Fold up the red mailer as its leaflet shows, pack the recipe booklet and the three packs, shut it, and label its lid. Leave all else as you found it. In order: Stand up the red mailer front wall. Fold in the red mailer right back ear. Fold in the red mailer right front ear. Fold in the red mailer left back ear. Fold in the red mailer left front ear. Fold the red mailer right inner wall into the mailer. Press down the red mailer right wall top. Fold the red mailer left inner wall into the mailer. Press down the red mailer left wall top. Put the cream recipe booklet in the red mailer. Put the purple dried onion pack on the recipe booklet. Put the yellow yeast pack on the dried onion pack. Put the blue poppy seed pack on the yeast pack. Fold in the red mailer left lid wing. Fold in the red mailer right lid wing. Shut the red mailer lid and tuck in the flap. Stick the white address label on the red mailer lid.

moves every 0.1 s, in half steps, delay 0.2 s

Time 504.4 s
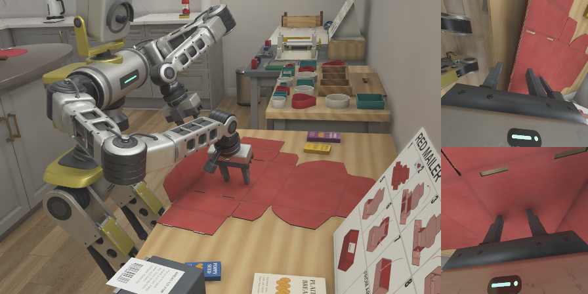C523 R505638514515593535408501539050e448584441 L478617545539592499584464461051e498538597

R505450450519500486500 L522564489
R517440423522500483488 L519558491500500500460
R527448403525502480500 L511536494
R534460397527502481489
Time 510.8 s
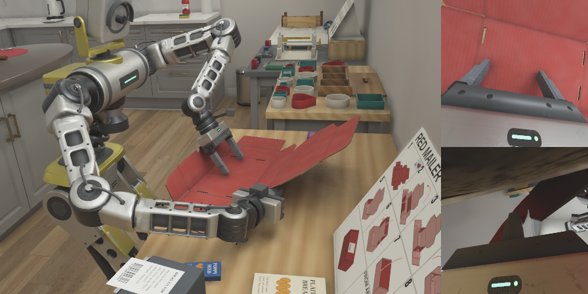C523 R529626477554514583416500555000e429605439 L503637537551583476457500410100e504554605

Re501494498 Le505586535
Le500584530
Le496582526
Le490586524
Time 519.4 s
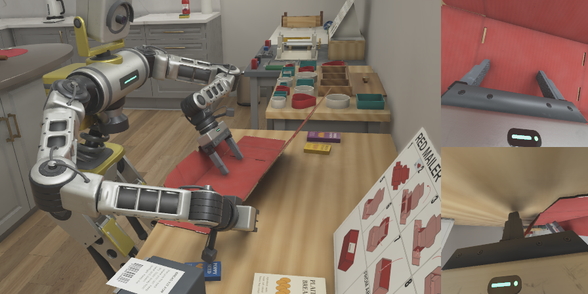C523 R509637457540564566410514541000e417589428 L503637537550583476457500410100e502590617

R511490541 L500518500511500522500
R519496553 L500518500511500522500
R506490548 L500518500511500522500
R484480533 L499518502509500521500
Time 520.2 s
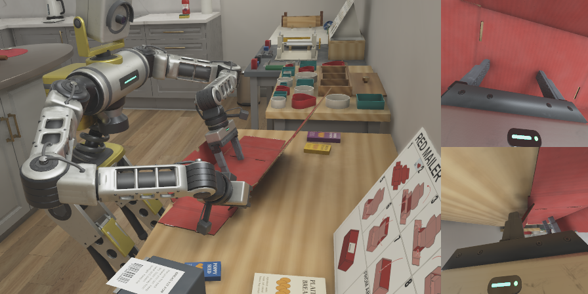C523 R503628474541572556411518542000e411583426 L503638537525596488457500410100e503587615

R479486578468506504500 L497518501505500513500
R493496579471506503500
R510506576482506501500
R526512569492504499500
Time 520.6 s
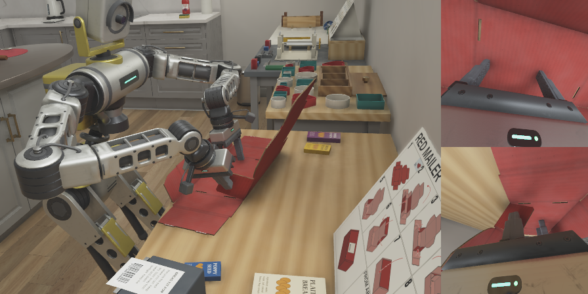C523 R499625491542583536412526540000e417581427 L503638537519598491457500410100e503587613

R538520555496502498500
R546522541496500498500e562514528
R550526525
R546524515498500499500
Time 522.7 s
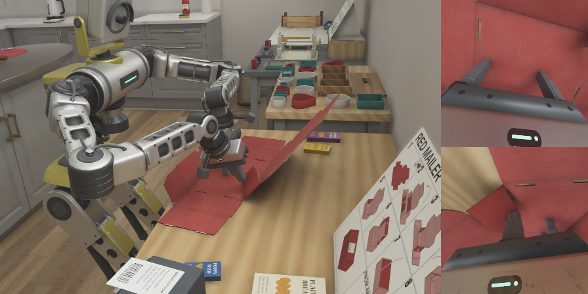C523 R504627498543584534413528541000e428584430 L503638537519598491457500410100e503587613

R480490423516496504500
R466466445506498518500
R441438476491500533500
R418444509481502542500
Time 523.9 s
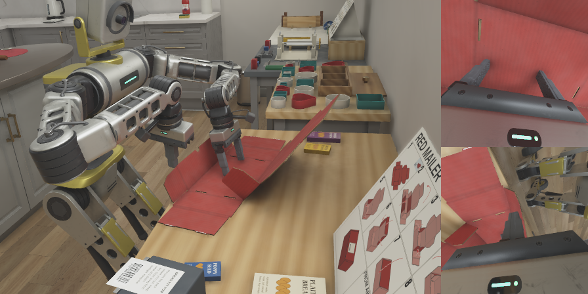C523 R458616499493597522410484542000e424575428 L503638537519598491457500410100e503587613

R502592501501500498500
R527552472499504482500
R541498452498504478500
R555474451501504481500
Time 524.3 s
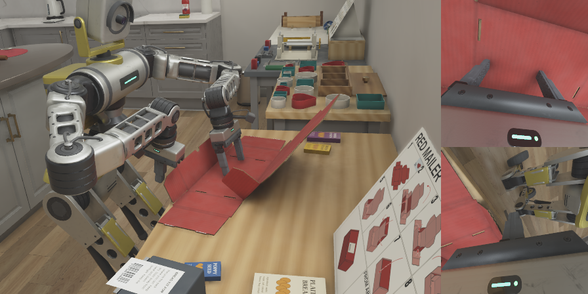C523 R454633502487596523411478540000e423582428 L503638537519598491457500410100e503587613

R565476464507504488500e482482492
R574480483510504491500e512490503
R575484501511502494500e533500509
R573492523513502495500e548508515
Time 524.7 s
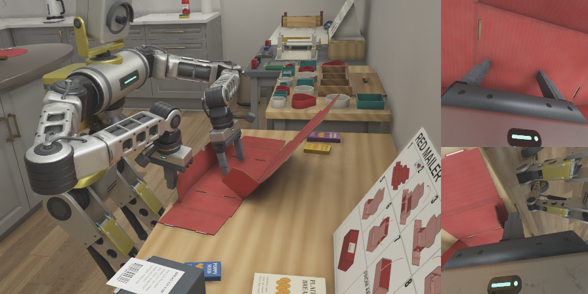C523 R465629494497596526410486542000e419578427 L503638537519598491457500410100e503586613

R568498541513502495500
R554506553511502494500
R537512563511502494500
R516514567511502494500
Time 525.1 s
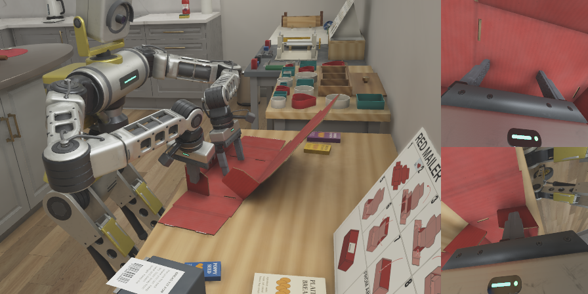C523 R481627501502593536410486542000e430581430 L503638537519598491457500410100e503586613

R501514561509502495500
R496510537
R497504512503500499500
hold
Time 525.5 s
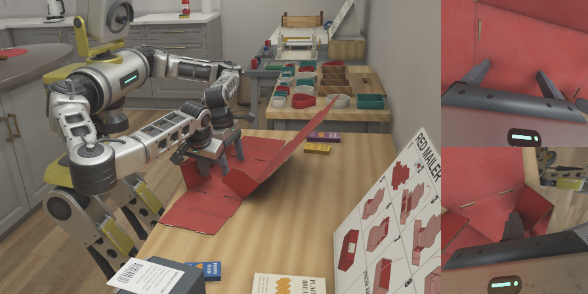C523 R482630513505591541410486542000e436585434 L503638537519598491457500410100e503586613

hold
hold
R490508520503502499500
R479514535505502498500
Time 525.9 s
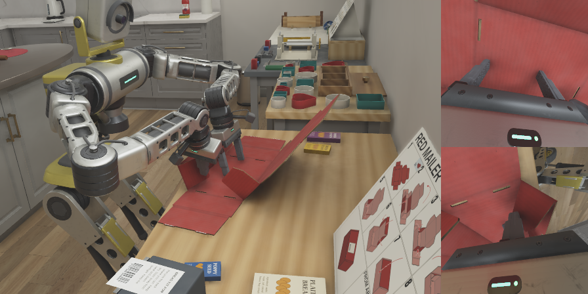C523 R482630513505591542410486542000e435585434 L503638537519598491457500410100e503586613

R483510525
R494504508
hold
hold
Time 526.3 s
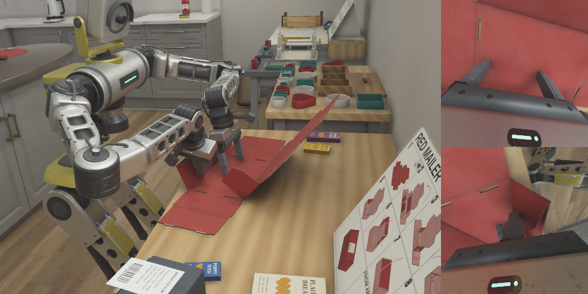C523 R479632518507590543410486542000e436586434 L503638537519598491457500410100e503586613

hold
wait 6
R504500495
R515490474497500503500
R523482449492498503500
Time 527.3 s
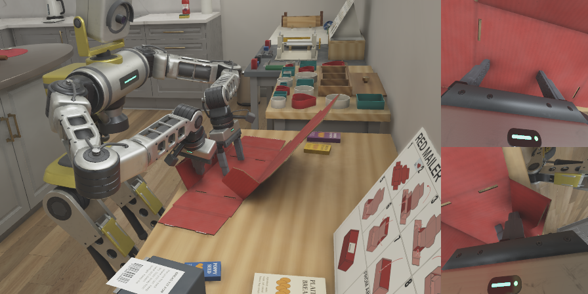C523 R479631518507590544410486542000e435586434 L503638537519598491457500410100e503586613

R512480429490498504500
R494482420487498505500
R472488426486498507500
R461490438485494505500 L499514502
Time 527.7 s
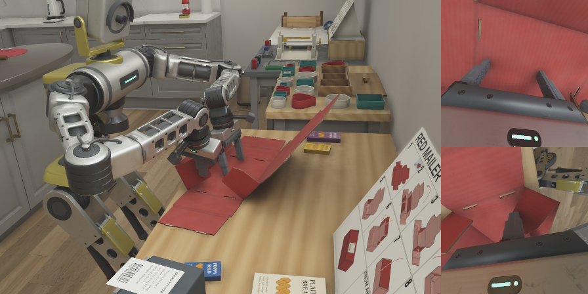C523 R480627502503593536410487542000e430582431 L503638537519598491457500410100e503586613

R486470460478474491500 L500498504
R523446481472450480510e536466508 L505478513498496504460
R543442505471436477507 L530456543482478512460
R544456518472434480503 L555448572465460522460
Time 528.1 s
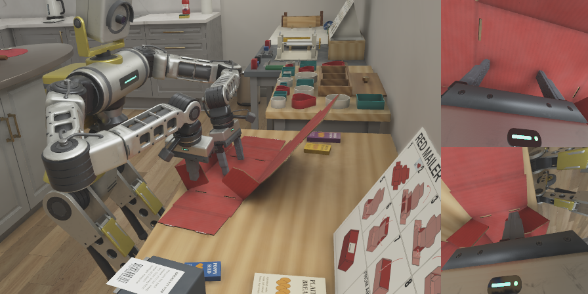C523 R478621495503597523403498526009e428576429 L504636538518598491458499409095e503586614

R541476532475432483500 L568460587459450531460
R538488539477430486515 L569476585463446537460
R534496542479428489500 L569490578465444542487
R532502543479430489525 L571500575468444545486
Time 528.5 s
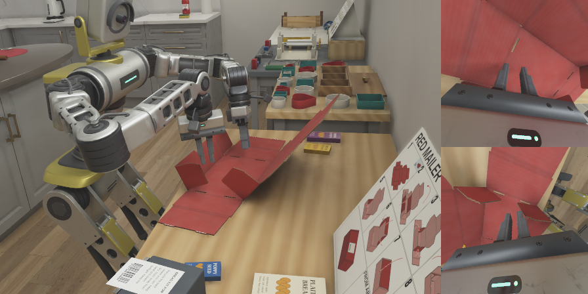C523 R487614500509599507404511474019e444573437 L517628555504595469495469405014e495585640

R528510548478430491500 L572506571469444548500
R524520553476430495528 L574510561469446548500
R519538553478436495500 L579514535474448552500
R513556547483444495517 L580518505481452557500
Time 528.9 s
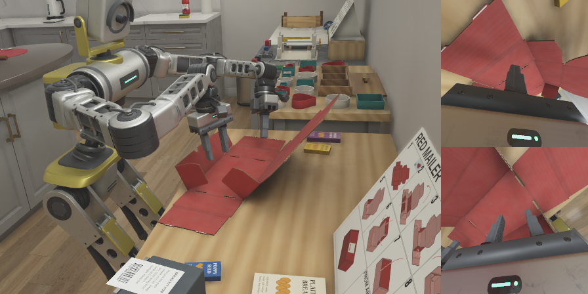C523 R494616511514599496432507427073e457571448 L533628570490584446546456423000e488587650

R506566528488462497500 L576520484484460554500
R498568514494480498500 L570520477487466547500
R496562505498492499500 L563518474490472539500
R497552501 L553516470495476528500
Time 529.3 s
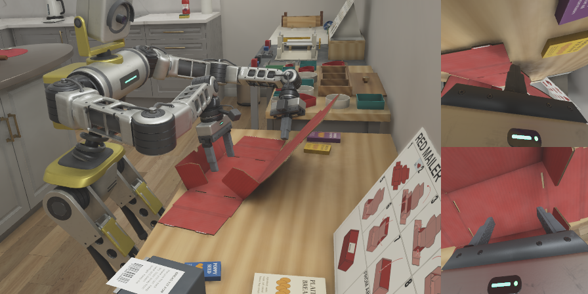C523 R495631518518598491457500410090e462576454 L551633568478567430583476450000e495592636

R499542502 L539512475499484517500
R499536502 L519508486
R500526500
R501518498500500500500
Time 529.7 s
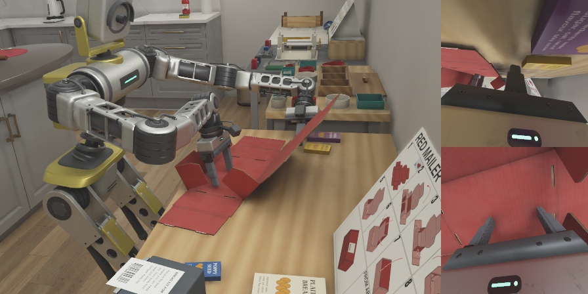C523 R495638518518598491457500410089e461581455 L558635564477563426590485459000e501591621

hold
hold
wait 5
L487506464501500503500
L473508435500502504500
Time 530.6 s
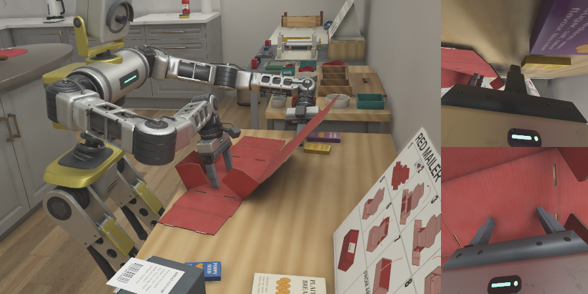C523 R495638518519598491457500410089e461581455 L557635564477564427590485459000e501591621

L467496449
L469480487500500500500
L461470510508498492500
L451468514514496486500
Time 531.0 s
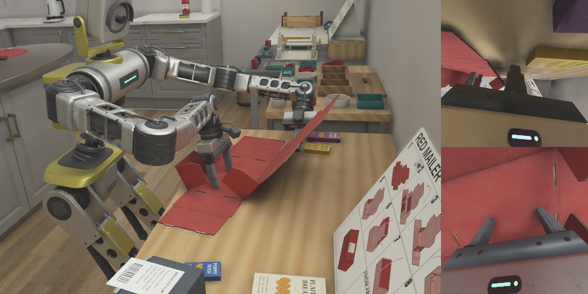C523 R495638518519598491457500410089e461581455 L551633555476564427590486458000e499593625

L441468506518496482500
L430470491522496479500
L427474472523494477500
L431486458522494479500
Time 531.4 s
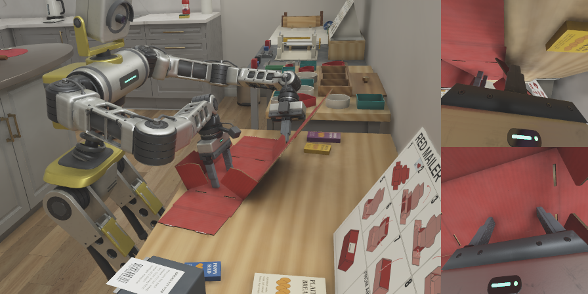C523 R495638518519598491457500410089e461581455 L541627557486574434589481459000e493589642

L440498447517496485500
L453510440508498490500
L472516437504500495500
L490522435502500496500
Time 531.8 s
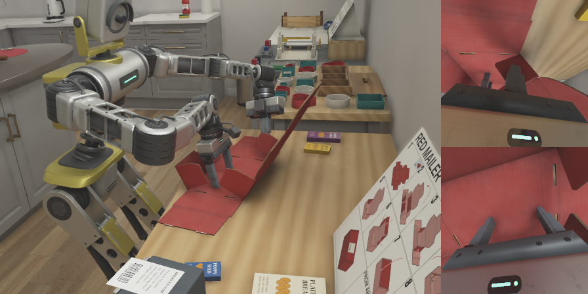C523 R495638518519598491457500410089e461581455 L526625548500584445587473459000e494586641

L505526441
L514530450501498498500
L516524466
L509512484
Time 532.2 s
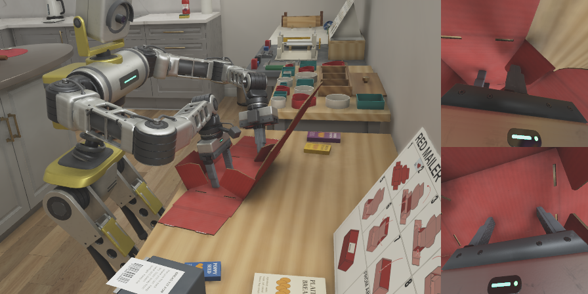C523 R495638518519598491457500410089e461581455 L525631534503584446587471460000e498589631

hold
L502502501
hold
hold
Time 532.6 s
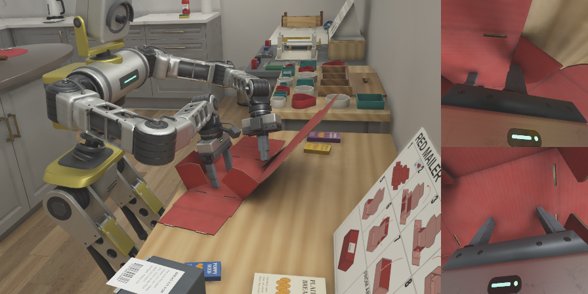C523 R495638518519598491457500410089e461581455 L526632532503584446587471460000e499590629

hold
hold
hold
hold
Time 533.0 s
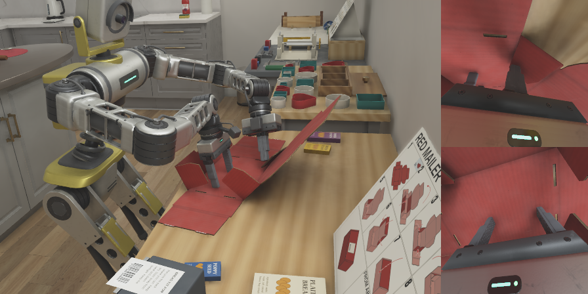C523 R495638518519598491457500410089e461581455 L526632532503584446587471460000e499590629

hold
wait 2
L500500504
L495484524499502502500
L489468547498502504500
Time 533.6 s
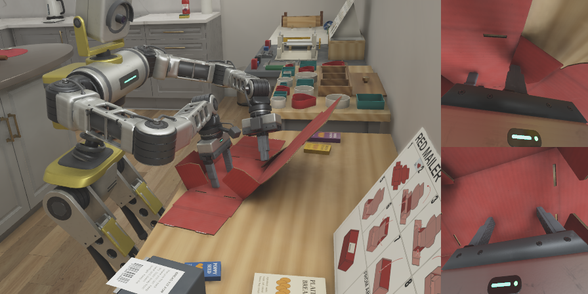C523 R495638518519598491457500410089e461581455 L526632532503584446587471460000e499590629

L499466566498500504500
L514474575498500506500
L536486571493504512500
L545492564491504516500
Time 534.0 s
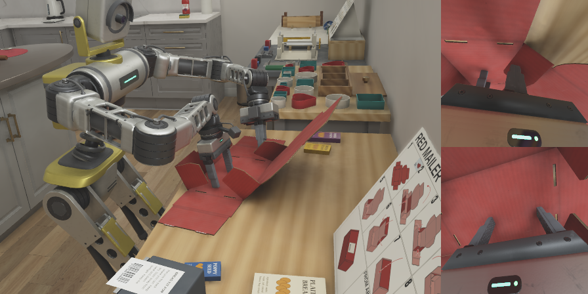C523 R495638518519598491457500410089e461581455 L526625545501584445587473460000e495587640

L520466562511502515500
L479438563533500514500
L439446559544498514500
L412474555547498513500
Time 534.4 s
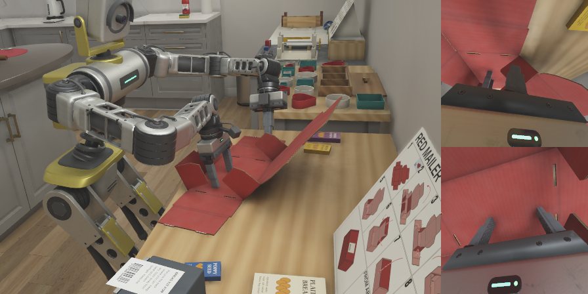C523 R495638518519598491457500410089e461581455 L529617559491587452589485457000e494582644

L399488551547498513500e497464512
L396496548544498514500
L394510543532500511500
L395526539519500506500
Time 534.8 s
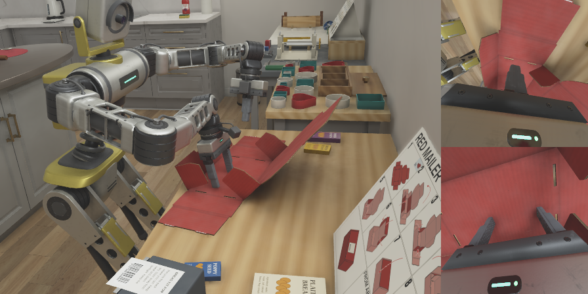C523 R495638518519598491457500410089e461581455 L506613572482597484590510457000e493574647

L400546532
L416562526
L454586511
L498594499
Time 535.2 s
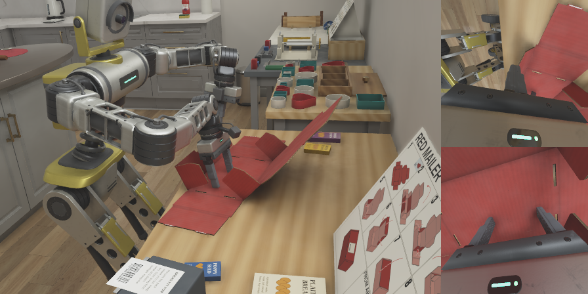C523 R495638518519598491457500410089e461581455 L488622578481598490590513458000e487577654

L536552496
L561496499
L571472490497498503500e518482483
L569472474491498505500
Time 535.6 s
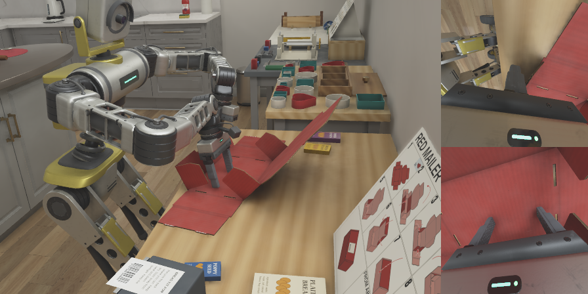C523 R495638518519598491457500410089e461581455 L495631578480597489590514458000e487581654

L560476455489498506500
L548482442488498504500
L529490430488498504500
L514496424487498505500
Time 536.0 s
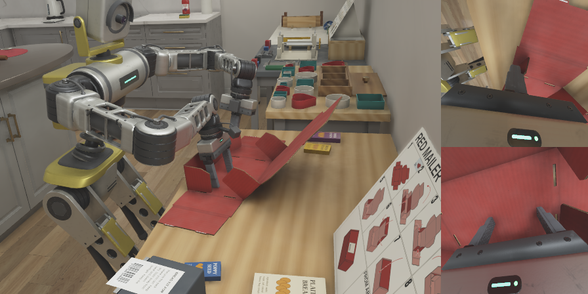C523 R495638518519598491457500410089e461581455 L506627568476595481590514458000e493580646

L494506426489498506500
L478512433490498504500
L460516445490498504500
L450516458490498504500
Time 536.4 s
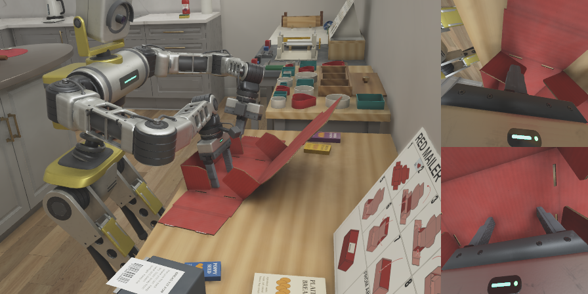C523 R495638518519598491457500410089e461581455 L503628552473592473590514458000e497583636

L447518476490498504500
L453518489492500503500
L474512496495500502500
L492506499
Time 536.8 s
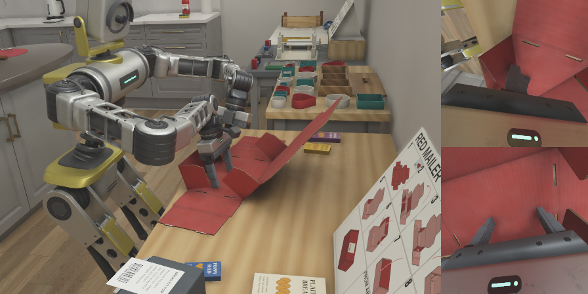C523 R495638518519598491457500410089e461581455 L493631548471590468590514458000e497587636

hold
L502502501
hold
hold
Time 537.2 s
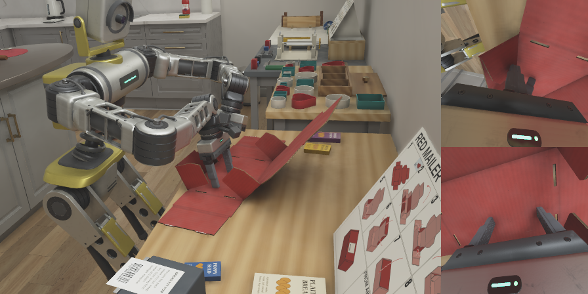C523 R495638518519598491457500410089e461581455 L492631548471590467590514458000e496588637

hold
hold
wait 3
L506500500
L529490508505500498500
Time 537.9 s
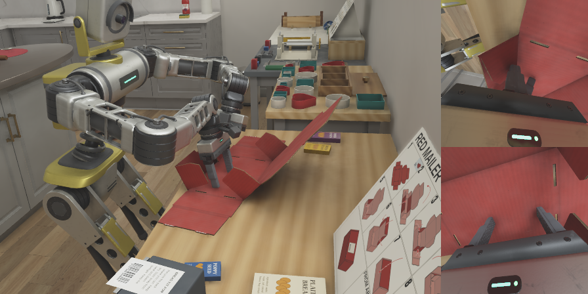C523 R495638518519598491457500410089e461581455 L492631548471590467590514458000e496587637

L553478518510500496500
L561476536510502496500
L555482555513502495500
L540490571513502495500
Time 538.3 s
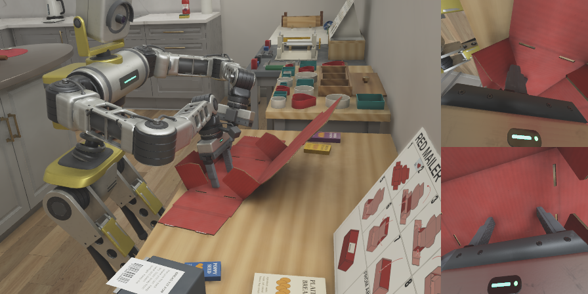C523 R495638518519598491457500410089e461581455 L501628552473592472590514458000e497584637

L522488572512502492513
L522452550511502483500
L533416516512502477540e509450493
L547420470514502482540e534450445
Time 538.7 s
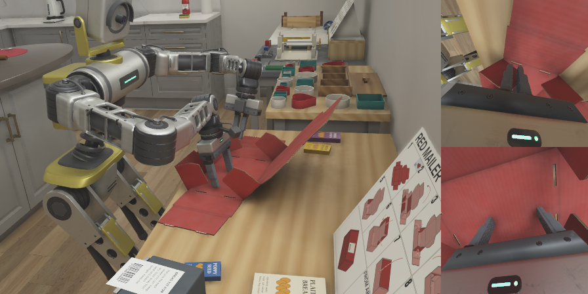C523 R495638518519598491457500410089e461581455 L509619566482597481590509458028e495579643

Re498512499 L557446435515500491540e544458408
Re500504500 L547478433510500498540
L530496448504500500527
L516506472
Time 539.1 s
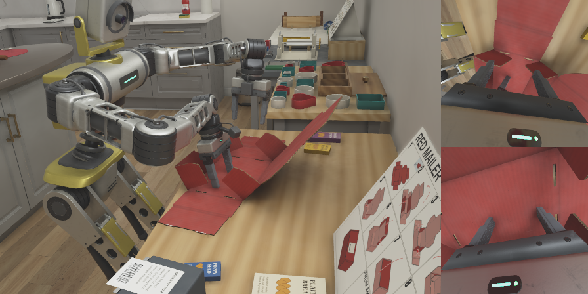C523 R495638518519598491457500410089e462581455 L518609556488599489591506458093e502570629

L506504490
hold
hold
hold
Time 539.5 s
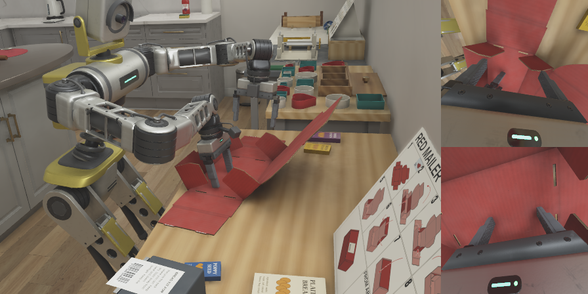C523 R495638518519598491457500410089e462580455 L520610552488599490591507458110e503570625

L496516498500502500500
L492530499500504500500
L493532501
L497524501499502497500
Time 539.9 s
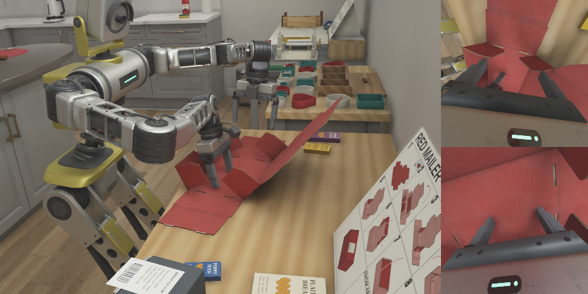C523 R495638518519598491457500410089e462580455 L519613552488599490590506457110e503572625

L491522505496500490500
L484522508493500484500
L486520507
L495516502500500500490
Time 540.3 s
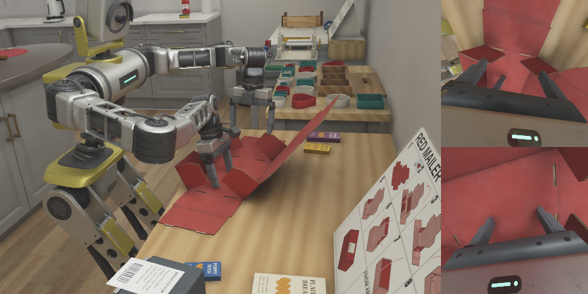C523 R495638518519598491457500410089e462580455 L516617553497599486590496457109e501573630

L498516499
L498516499500500500485
L496518498
L498516499500500500483
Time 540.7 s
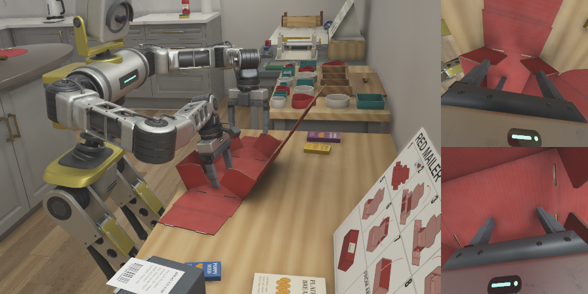C523 R495638518519598491457500410089e462580455 L515618553497599485590496456083e501574631

L496518498500500500500
L499514497501500498485
L497518497501500498500
L499516497501498498485
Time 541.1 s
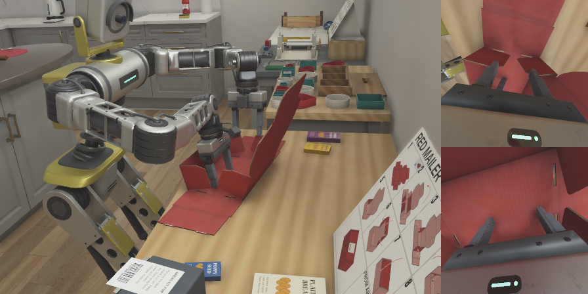C523 R495638518519598491457500410089e462580455 L515619553498599485590495456050e501575631

L498520499500498500500
L499518497500498500487
L496522498500498500500
L498520499500498500494
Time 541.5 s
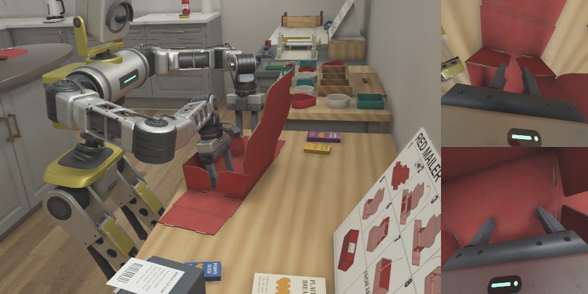C523 R495638518519598491457500410089e462580455 L514621553500599484590493458021e501576631

L500522500
L500518500
hold
hold
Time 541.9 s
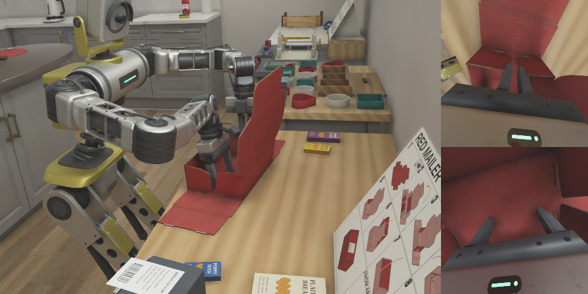C523 R495638518519598491457500410089e462580455 L514622552501599484591492459014e500577632

R497498497 L499520502504500502495
R497478492502500501460 L497522503
R492456482511498500460
R484444472518496499460
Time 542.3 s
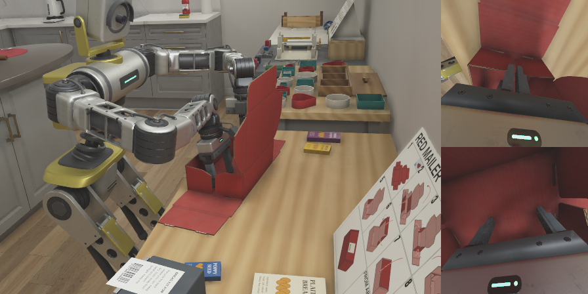C523 R494636518518598491457500410088e461579454 L514623552501599484591493458006e500577631

R480424464517496501470
R478408459511502505485
R471420440508520508500
R462448419506540511500
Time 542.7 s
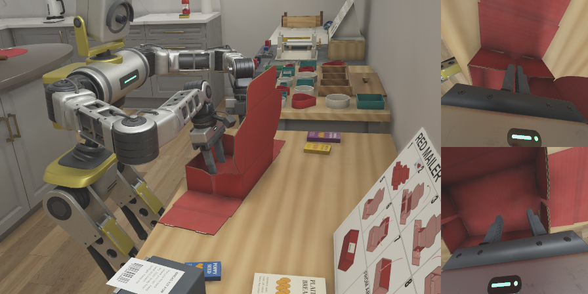C523 R490618509518598503457510410035e452573443 L514623552501599484591492458006e500577631

R456476406505560513513
R457494404507572514516
R465508407505576513500
R475514414504576510500
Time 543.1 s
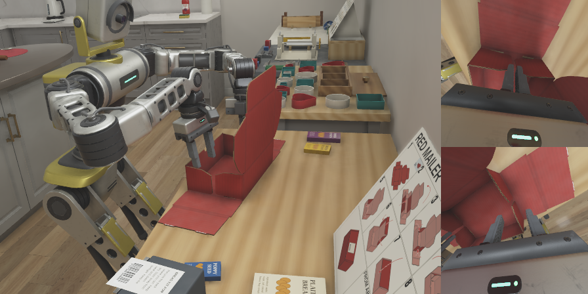C523 R480613489510599502421509440051e435570432 L514623552501599484591492458006e500577631

R483520420502576510500
R486524423501574509500
R486524423501574507500
R488526424501576507500
